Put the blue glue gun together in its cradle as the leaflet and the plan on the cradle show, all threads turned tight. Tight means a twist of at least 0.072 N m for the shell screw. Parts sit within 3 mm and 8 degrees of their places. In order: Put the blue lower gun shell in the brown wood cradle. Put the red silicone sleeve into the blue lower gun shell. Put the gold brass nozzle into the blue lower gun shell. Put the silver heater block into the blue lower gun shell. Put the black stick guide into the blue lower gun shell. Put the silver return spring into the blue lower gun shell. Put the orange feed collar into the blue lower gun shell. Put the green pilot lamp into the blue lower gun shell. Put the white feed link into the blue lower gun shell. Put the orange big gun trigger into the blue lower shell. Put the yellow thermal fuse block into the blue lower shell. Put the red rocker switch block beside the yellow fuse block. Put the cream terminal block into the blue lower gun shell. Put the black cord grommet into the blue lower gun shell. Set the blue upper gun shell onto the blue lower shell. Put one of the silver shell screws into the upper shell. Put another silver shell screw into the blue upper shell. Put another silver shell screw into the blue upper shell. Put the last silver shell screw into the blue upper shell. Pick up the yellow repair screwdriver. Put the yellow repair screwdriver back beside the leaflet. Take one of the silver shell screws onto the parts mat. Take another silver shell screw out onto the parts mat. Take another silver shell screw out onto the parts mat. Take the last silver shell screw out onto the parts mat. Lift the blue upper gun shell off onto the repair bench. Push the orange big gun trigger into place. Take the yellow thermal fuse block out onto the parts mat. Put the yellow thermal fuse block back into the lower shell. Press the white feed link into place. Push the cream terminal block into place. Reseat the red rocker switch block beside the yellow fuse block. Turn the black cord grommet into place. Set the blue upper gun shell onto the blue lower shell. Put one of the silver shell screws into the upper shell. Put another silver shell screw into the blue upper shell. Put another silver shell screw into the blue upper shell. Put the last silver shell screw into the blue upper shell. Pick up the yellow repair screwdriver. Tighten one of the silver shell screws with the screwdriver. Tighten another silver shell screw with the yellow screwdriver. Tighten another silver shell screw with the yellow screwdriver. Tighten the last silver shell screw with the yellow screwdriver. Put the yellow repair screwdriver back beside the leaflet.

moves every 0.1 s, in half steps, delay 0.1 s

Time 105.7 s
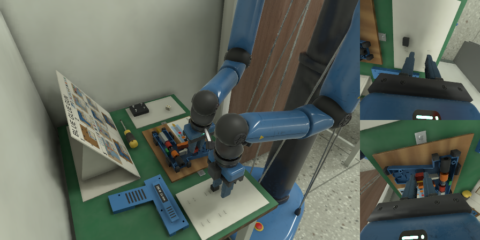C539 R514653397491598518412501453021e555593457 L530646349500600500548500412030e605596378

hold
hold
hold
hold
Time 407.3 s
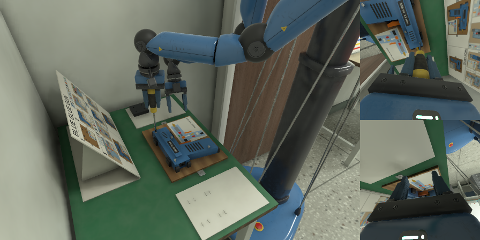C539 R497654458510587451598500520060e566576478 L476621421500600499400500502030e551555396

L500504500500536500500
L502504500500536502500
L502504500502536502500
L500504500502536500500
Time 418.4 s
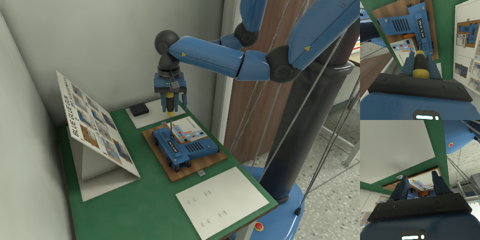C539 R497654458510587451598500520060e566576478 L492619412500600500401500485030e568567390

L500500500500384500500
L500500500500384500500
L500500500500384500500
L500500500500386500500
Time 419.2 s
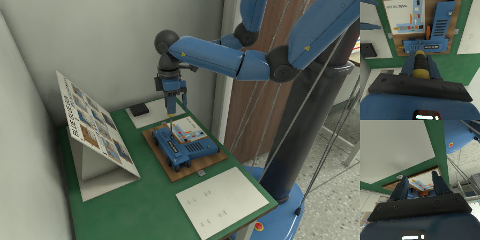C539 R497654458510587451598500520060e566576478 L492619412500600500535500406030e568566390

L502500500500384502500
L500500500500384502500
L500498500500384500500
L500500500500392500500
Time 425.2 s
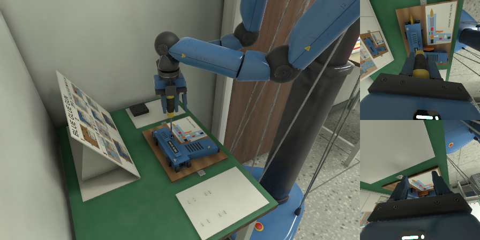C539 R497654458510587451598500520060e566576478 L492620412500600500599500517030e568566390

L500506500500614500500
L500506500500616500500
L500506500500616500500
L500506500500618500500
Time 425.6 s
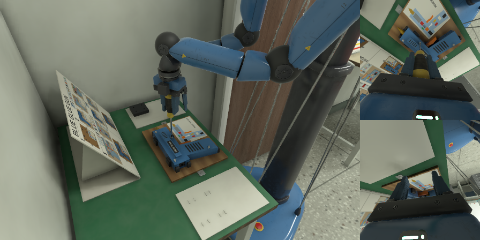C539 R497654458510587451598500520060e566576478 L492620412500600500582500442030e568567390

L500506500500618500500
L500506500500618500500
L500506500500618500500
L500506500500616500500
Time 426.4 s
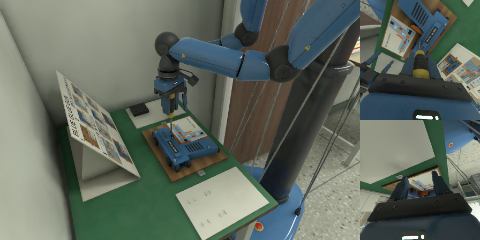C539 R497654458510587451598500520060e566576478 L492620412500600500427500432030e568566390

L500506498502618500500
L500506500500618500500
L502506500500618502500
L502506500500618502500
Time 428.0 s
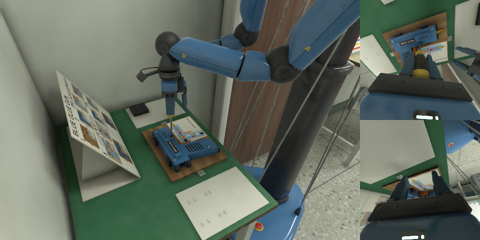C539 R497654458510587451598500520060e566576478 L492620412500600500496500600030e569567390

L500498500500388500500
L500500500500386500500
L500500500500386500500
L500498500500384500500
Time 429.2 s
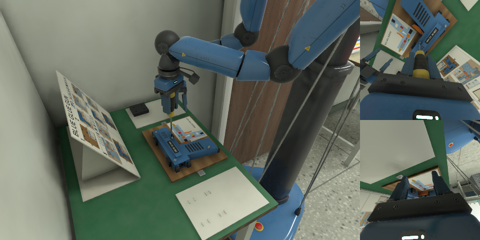C539 R497654458510587451598500520060e566576478 L492619412500600500449500414030e568567390

L500498500500386500500
L500500500500386500500
L502500500500384500500
L502498500500384500500
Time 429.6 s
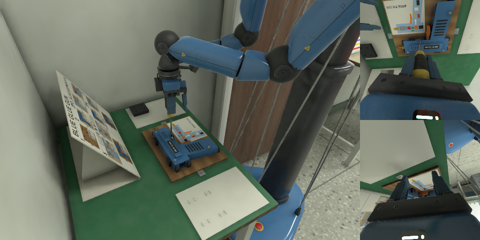C539 R497654458510587451598500520060e566576478 L492619412500600500534500406030e568566390

L500498500500384502500
L500500500500384502500
L500500500500384500500
L500500500500394500500
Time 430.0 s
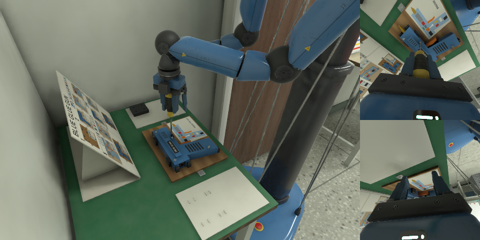C539 R497654458510587451598500520060e566576478 L492619412500600500595500468030e569567390

L500506500500434500500
L502512500500486500500
L500508500500546500500
L500508500500594500500
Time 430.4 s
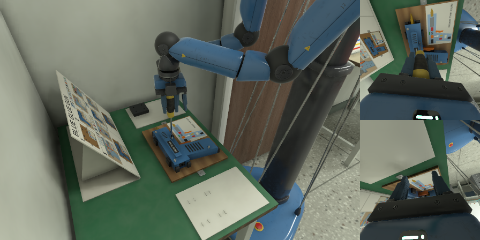C539 R497654458510587451598500520060e566576478 L492620412500600500599500517030e568566390

L500506500500614500500
L500506498500616500500
L500506498500616500500
L500506498500618500500
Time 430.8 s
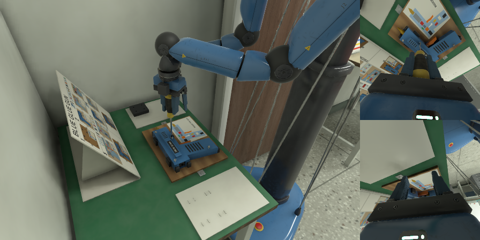C539 R497654458510587451598500520060e566576478 L492621412500600500582500442030e568566390

L500506500500618500500
L500506500500616500500
L500506500500616500500
L500506500500618500500
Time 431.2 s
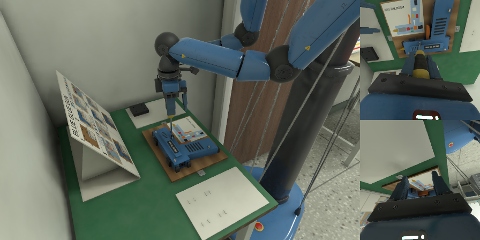C539 R497654458510587451598500520060e566576478 L492621412500600500507500400030e568566390

L500506500500618500500
L500506500500618500500
L500506500500618502500
L500506498500618502500
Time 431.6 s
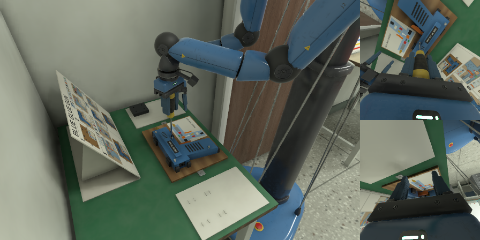C539 R497654458510587451598500520060e566576478 L492621412500600500427500432030e568566390

L500506498500618500500
L500506500500616500500
L500506500500616500500
L500506500500618500500
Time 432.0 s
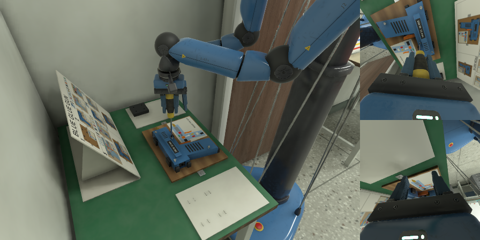C539 R497654458510587451598500520060e566576478 L492621412500600500401500514030e568566390

L500506500500618500500
L502506500500616500500
L502506500502618500500
L500506498502610500500
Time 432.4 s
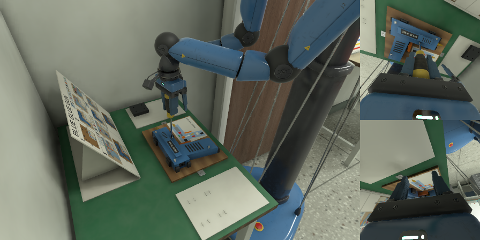C539 R497654458510587451598500520060e566576478 L492621412500600499448501585030e568566390

L500506500500568500500
L500506500500524500500
hold
hold
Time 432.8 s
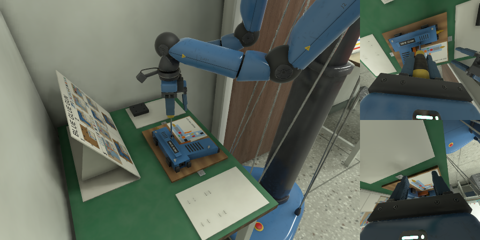C539 R497654458510587451598500520060e566576478 L492621412500600500497500600030e568566390

L502498500
L502492500500494500500
L500490500500452500500
L500494500500408500500
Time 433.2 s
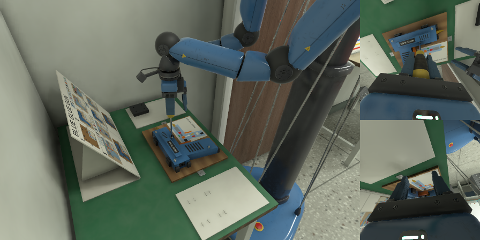C539 R497654458510587451598500520060e566576478 L492620412500600500496500600030e568567390

L500498500500388500500
L500500500500384500500
L500500500500386500500
L500498500500386500500
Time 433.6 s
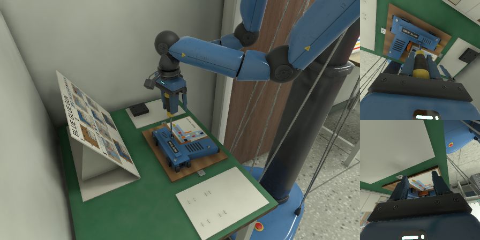C539 R497654458510587451598500520060e566576478 L492620412500600500426500567030e568567390

L500498500500384500500
L502500500500384500500
L502500500500386500500
L500498500500386500500
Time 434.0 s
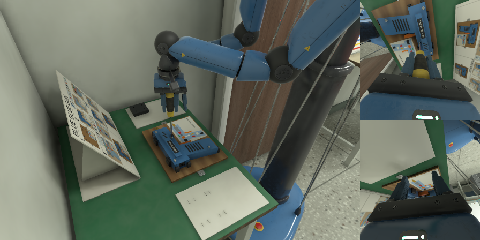C539 R497654458510587451598500520060e566576478 L492620412500600500401500485030e568567390

L500498500500384500500
L500500500500384500500
L500500500500384500500
L500498500500384500500
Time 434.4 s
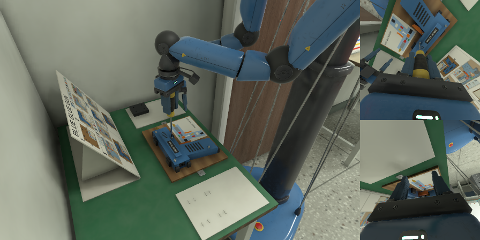C539 R497654458510587451598500520060e566576478 L492620412500600500449500414030e568567390

L500498500500384500500
L500500500500386500500
L502500500500386500500
L502498500500384500500
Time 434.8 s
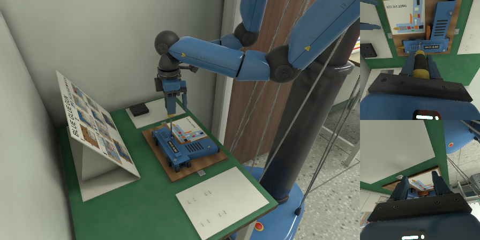C539 R497654458510587451598500520060e566576478 L492620412500600500535500406030e568567390

L500498500500384500500
L500500500500386500500
L500500500500384502500
L500500500500392502500
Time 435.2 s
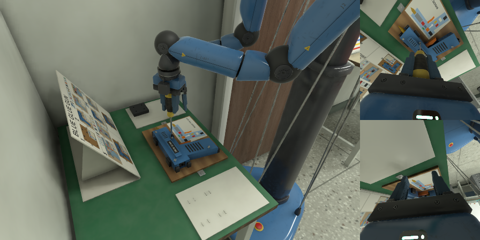C539 R497654458510587451598500520060e566576478 L492620412500600500595500468030e568566390

L500506500500434500500
L502512500500486500500
L500508500500546500500
L500508500500594500500
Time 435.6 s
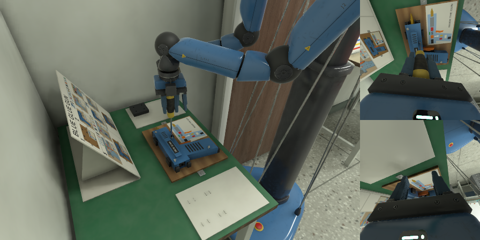C539 R497654458510587451598500520060e566576478 L492620412500600500599500517030e568567390

L500506500500612500500
L500506500500616500500
L500506500500618500500
L500506498500618500500
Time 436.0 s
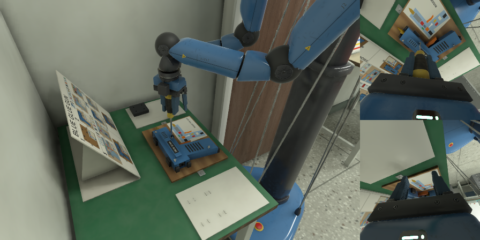C539 R497654458510587451598500520060e566576478 L492621412500600500582500443030e568566390

L500506498500618500500
L500506500500618500500
L500506500500616500500
L500506500500616500500
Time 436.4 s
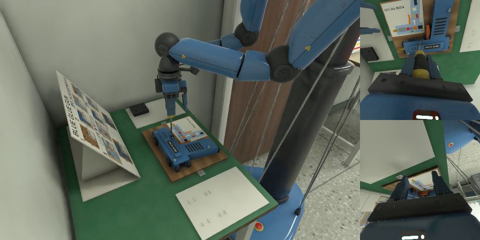C539 R497654458510587451598500520060e566576478 L492621412500600500506500400030e568566390

L500506500500618500500
L502506500500618500500
L502506500500618502500
L500506500500618500500
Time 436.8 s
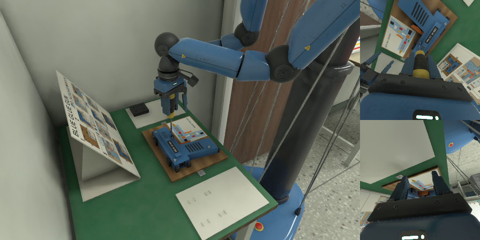C539 R497654458510587451598500520060e566576478 L492621412500600500427500432030e568566390

L500506500500618500500
L500506498500618500500
L500506498500616500500
L500506500500616500500
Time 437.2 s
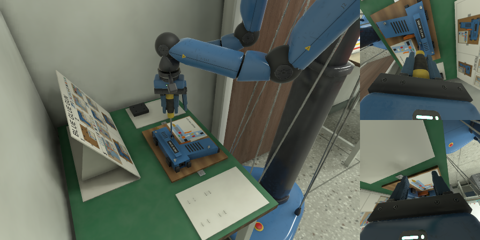C539 R497654458510587451598500520060e566576478 L492621412500600500401500514030e568566390

L500506500500618500500
L500506500500618500500
L500506500500618500500
L500506500502608500500
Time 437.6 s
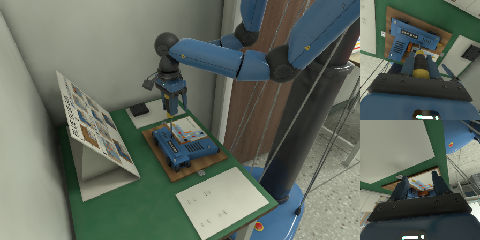C539 R497654458510587451598500520060e566576478 L492621412500600500448501586030e568566390

L502506498502568500500
hold
L500506500500506502500
hold
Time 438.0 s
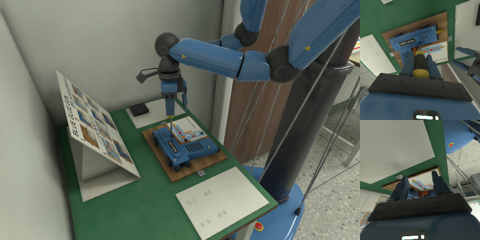C539 R497654458510587451598500520060e566576478 L492621412500600500497500600030e568567390

L500506500
L500504500500500500500
L500498500
L500492500500492500500
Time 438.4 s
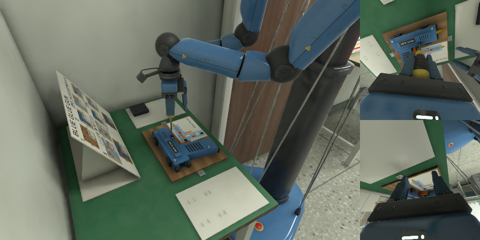C539 R497654458510587451598500520060e566576478 L492621412500600500498500600030e568567390

L500490500500452500500
L500494500500408500500
L502498500500388500500
L502500500500384500500
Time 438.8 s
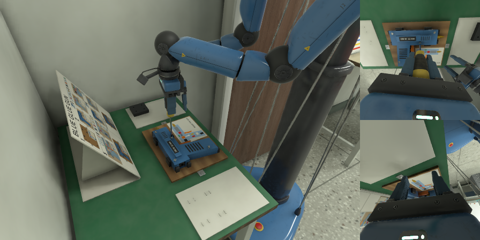C539 R497654458510587451598500520060e566576478 L492620412500600500462500593030e568567390

L500500500500386500500
L500500500500386500500
L500498500500384500500
L500498500500384500500
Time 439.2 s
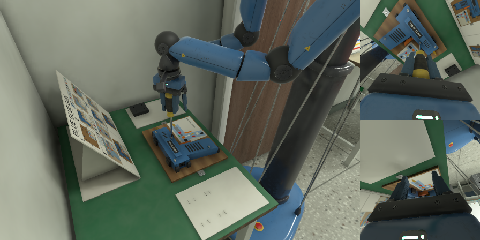C539 R497654458510587451598500520060e566576478 L492620412500600500404500529030e568567390

L500498500500386500500
L500500500500386500500
L500500500500384500500
L500500500500384500500
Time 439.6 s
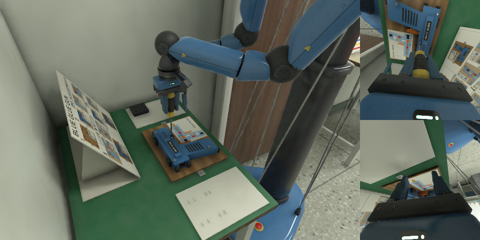C539 R497654458510587451598500520060e566576478 L492620412500600500417500444030e568567390

L500498500500384500500
L502498500500384500500
L502498500500386500500
L500500500500386500500
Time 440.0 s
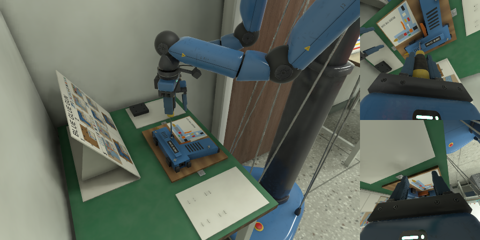C539 R497654458510587451598500520060e566576478 L492620412500600500491500400030e568567390

L500500500500384500500
L500500500500384500500
L500498500500386500500
L500498500500384502500
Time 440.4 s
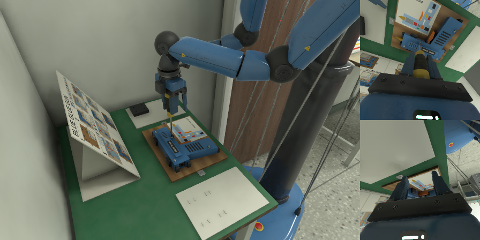C539 R497654458510587451598500520060e566576478 L492620412500600500572500430030e568566390

L500498500500384502500
L502500500500394500500
L502506500500434500500
L500514500500486500500
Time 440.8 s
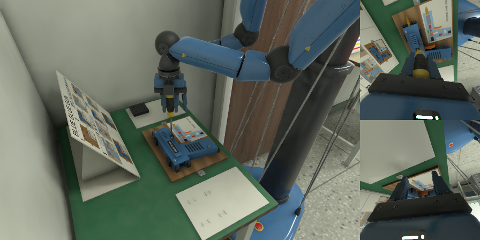C539 R497654458510587451598500520060e566576478 L492620412500600500600500509030e568567390

L500510500500546500500
L500508500500592500500
L500506500500612500500
L500506500500618500500
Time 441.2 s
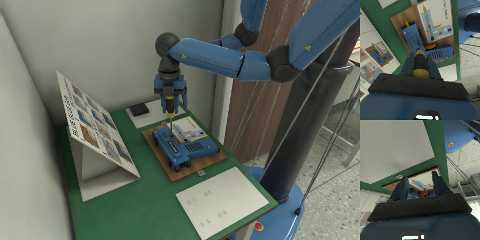C539 R498654458510587451598500520060e566576478 L492621412500600500599500483030e568566390

L500506498500618500500
L500506498500618500500
L500506500500616500500
L500506500500616500500
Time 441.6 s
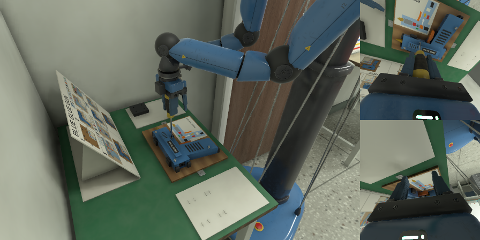C539 R497654458510587451598500520060e566576478 L492621412500600500548500413030e568567390

L500506500500618500500
L500506500500618500500
L500506500500616500500
L500506500500616500500
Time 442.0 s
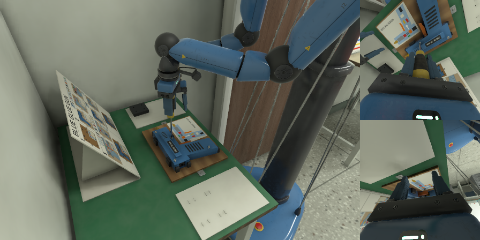C539 R497654458510587451598500520060e566576478 L492621412500600500463500407030e568566390

L500506500500618500500
L502506498500618500500
L502506498500618500500
L500506500500618500500
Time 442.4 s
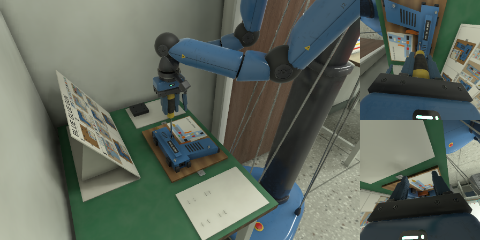C539 R497654458510587451598500520060e566576478 L492621412500600500405500470030e568566390

L500506500500618500500
L500506500500616500500
L500506500500618500500
L500506500500618500500
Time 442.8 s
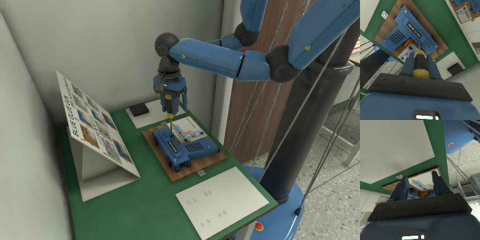C539 R497654458510587451598500520060e566576478 L492621412500600500416500555030e568566390

L500506498502618500500
L500506498502610500500
L502506500500568502500
L502506500500524502500
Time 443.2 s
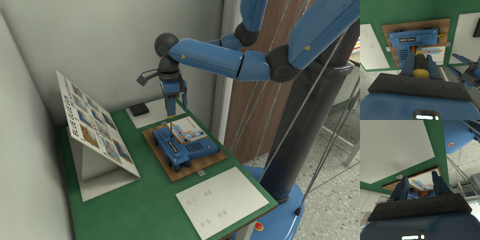C539 R497654458510587451598500520060e566576478 L492621412500600500488500599030e568566390

hold
hold
L500498500
L500492500500492500500
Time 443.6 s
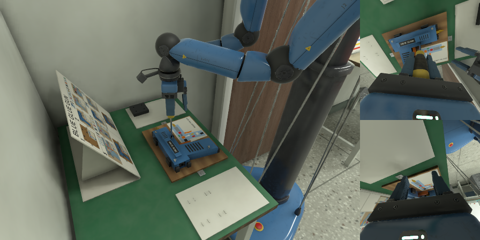C539 R497654458510587451598500520060e566576478 L492621412500600500498500600030e569567390

L500490500500452500500
L500494500500408500500
L500498500500388500500
L500498500500386500500
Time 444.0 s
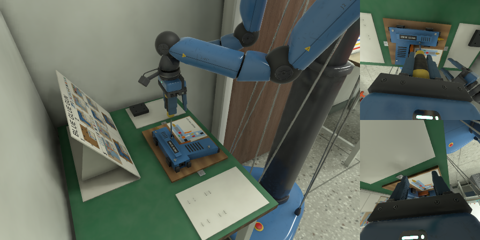C539 R497654458510587451598500520060e566576478 L492620412500600500452500588030e569567390

L500500500500386500500
L500500500500384500500
L500500500500384500500
L500498500500384500500
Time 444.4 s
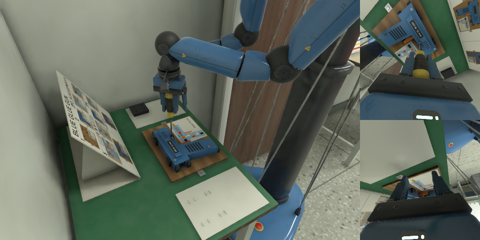C539 R497654458510587451598500520060e566576478 L492620412500600500402500518030e568567390

L500498500500384500500
L502498500500384500500
L502500500500386500500
L500500500500386500500
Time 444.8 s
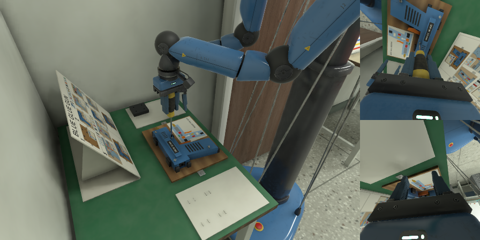C539 R497654458510587451598500520060e566576478 L492620412500600500424500435030e568567390

L500500500500384500500
L500498500500384500500
L500498500500384500500
L500498500500386502500
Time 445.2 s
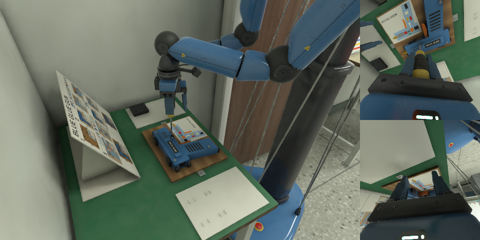C539 R497654458510587451598500520060e566576478 L492620412500600500502500400030e568566390

L500500500500386502500
L502500500502384500500
L502500500502384500500
L500500500500384500500
